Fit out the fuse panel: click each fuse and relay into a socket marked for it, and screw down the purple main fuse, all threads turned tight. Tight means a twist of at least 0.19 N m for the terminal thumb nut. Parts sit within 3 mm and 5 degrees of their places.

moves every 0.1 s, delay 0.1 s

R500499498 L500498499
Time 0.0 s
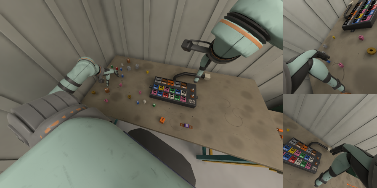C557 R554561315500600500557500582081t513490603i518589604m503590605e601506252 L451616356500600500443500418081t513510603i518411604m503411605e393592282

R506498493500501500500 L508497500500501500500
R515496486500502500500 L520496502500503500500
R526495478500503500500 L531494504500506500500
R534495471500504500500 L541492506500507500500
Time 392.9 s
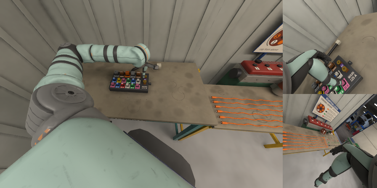C556 R648549237500600500586500550081t513490603i518589604m503590605e592498160 L504600360499600500484500401060t513497605i518424606m504424605e425557340

hold
hold
hold
hold
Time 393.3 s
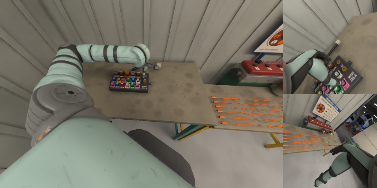C556 R648549237500600500586500550081t513490603i518589604m503590605e592498160 L504600360499600500484500401060t513497605i518424606m504424605e426557340

done
